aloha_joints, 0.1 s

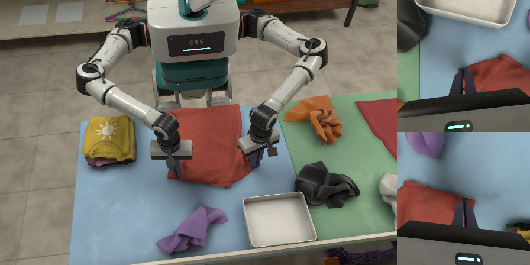R joints 103 25 -102 78 -75 82 -119, 540 -117 19, 1 7 -100, -17 -98 -7, 5. L joints 106 26 -108 78 -74 83 -112, 539 153 17, 0 1 -100, 34 -94 -1, 7. Torso joints 210. Base. Camera 1194 -113 1115, -60 7 -80, 12 99 -1
[1.848, 0.458, -1.882, 1.360, -1.291, 1.452, -1.949, 0.05, 1.792, 0.436, -1.786, 1.354, -1.313, 1.438, -2.083, 0.04, 0.210, 0.000, 0.000, 0.000]

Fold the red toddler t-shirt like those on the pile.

[1.848, 0.458, -1.882, 1.359, -1.291, 1.452, -1.950, 0.06, 1.792, 0.447, -1.787, 1.362, -1.314, 1.438, -2.085, 0.05, 0.210, 0.000, 0.000, 0.000]
